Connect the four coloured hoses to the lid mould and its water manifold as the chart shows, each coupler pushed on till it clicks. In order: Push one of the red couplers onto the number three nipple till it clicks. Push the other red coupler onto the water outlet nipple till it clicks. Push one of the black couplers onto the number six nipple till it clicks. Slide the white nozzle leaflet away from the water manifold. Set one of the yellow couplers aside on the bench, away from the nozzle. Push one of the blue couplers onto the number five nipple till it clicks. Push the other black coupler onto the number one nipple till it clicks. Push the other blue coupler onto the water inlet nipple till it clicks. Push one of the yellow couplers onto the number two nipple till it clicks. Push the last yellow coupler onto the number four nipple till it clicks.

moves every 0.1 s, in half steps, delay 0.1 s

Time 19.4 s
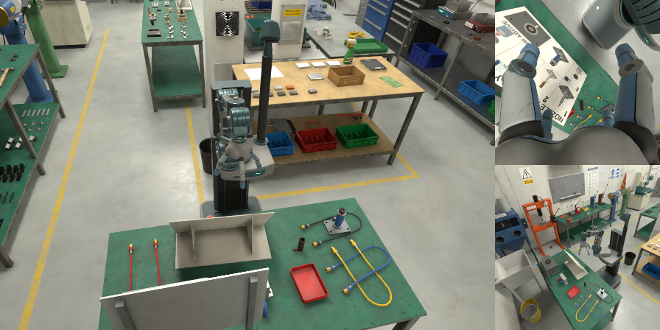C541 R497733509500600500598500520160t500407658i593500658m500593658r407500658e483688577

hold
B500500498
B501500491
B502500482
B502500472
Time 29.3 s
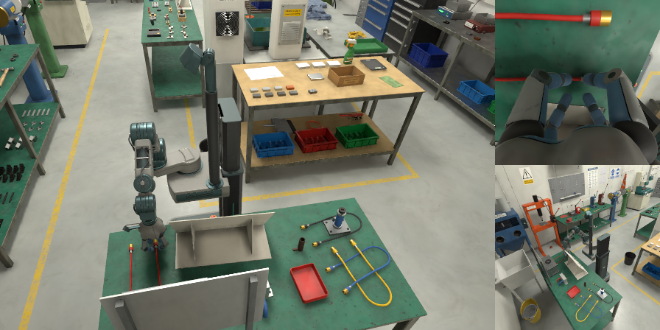C541 R408806464500600501550499587036t500473658i528500657m500528657r472500657e399701525

R496526501
R498514500
R498506500
hold
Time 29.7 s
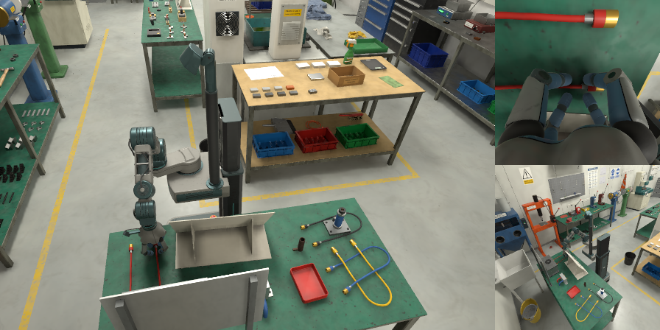C541 R407811464499600502550498587036t500473658i528500657m500528657r472500657e399704521

R500500500
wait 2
R500502500
R500504500
R500506500
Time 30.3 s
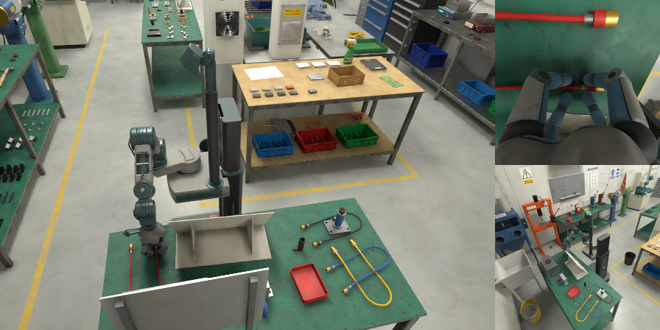C541 R407811464499600502550499587036t500473658i528500657m500528657r472500657e399704521

R500506500
R500506500
R500506500
R500506502
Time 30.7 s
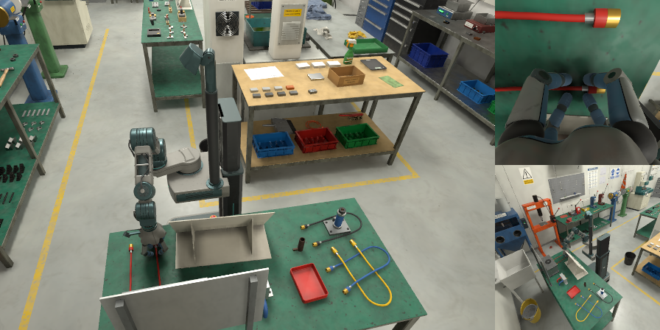C541 R407813464499600502550498587036t500473658i528500657m500528657r472500657e399704520

R500506502
R500500500
Rt500499500
hold
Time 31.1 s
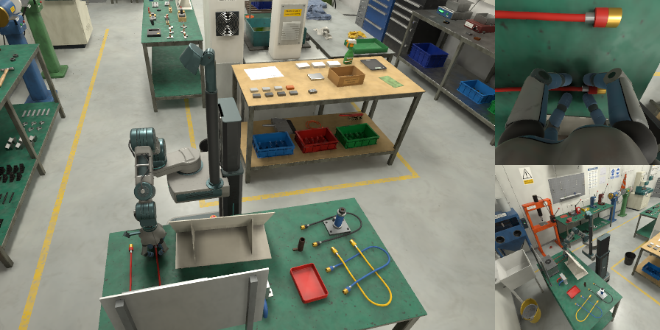C541 R407813464499600502550499587036t500473658i528500657m500528657r472500657e399704520

hold
hold
hold
R500500502t500508500i492500500m500492500r508500500
R500502502t500512500i488500500m500488500r512500500
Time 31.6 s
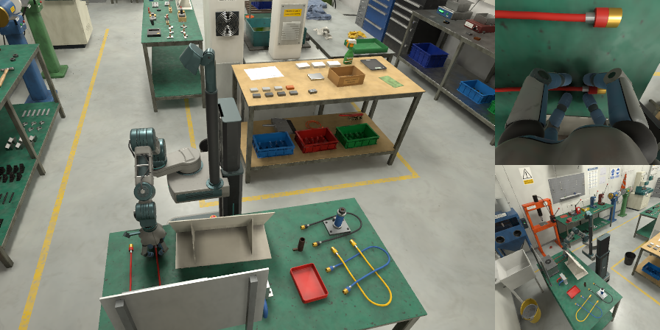C541 R407813464499600502550499587036t500473657i527500657m500528657r473500657e399705520

R499504502t500505500i496500500m500496500r504500500
R499504502t500506497i489500495m500489495r510500496
R499504502500500500500t500511495i482500491m500482491r517500492
R500504502t500514493i477500488m500477488r522500489
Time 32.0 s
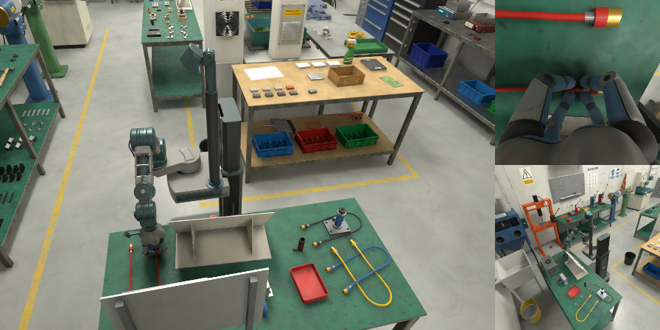C541 R407814464499600502550499587018t500482656i519500656m500519656r482500656e399704520

Rr519500490
hold
hold
R500496500498500500500
R500488502498500499500
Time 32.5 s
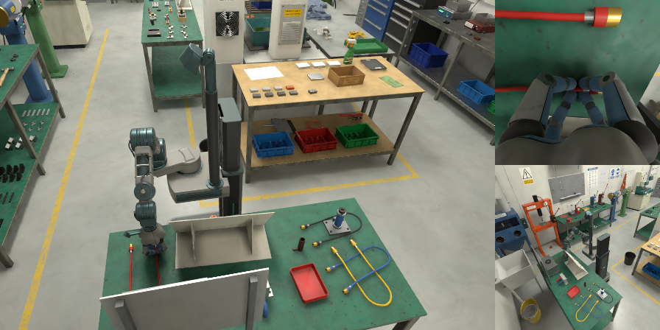C541 R407814464499600502550499587014t500484656i517500656m500517656r485500656e399704520

R500472500496500499500t500509496i483500492m500483492r515500493
R500460500494502499500t500505498i489500495m500489495r509500496
R498454499492510500500t500504498i491500496m500491496r507500497
R495450497491518498500t500504498m500491496r507500497
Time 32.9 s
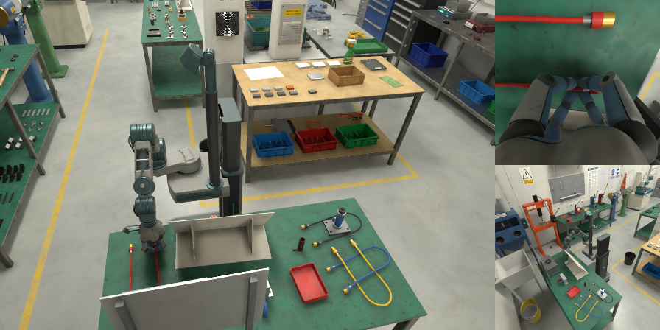C541 R407807464500600497551502586015t500484656i518500657m500518657r484500656e399702524

R494452491495528497500
R493456487498536499500t500506498i489500495m500489495r509500496
R491460482500544498500t500507497i486500494m500487494r511500495
R489464482499550496500t500508496i484500492m500484492r513500493
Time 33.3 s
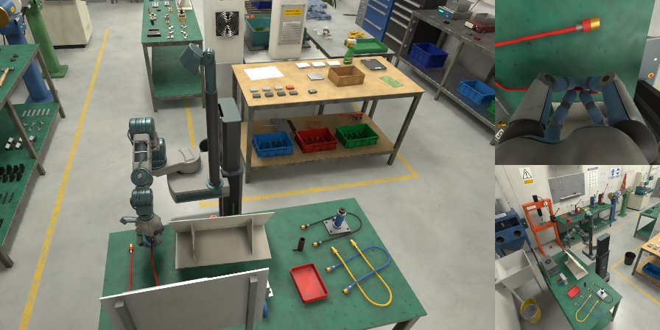C541 R406798462500600494569505572015t500484656i518500657m500518657r484500656e398698529

R487466482501552496500t500510495i482500491m500482491r515500492
R487468482501550498500t500511494i480500489m500480489r517500490
R487472479501550498500t500512494i479500489m500479489r518500490
R486478477499550496500
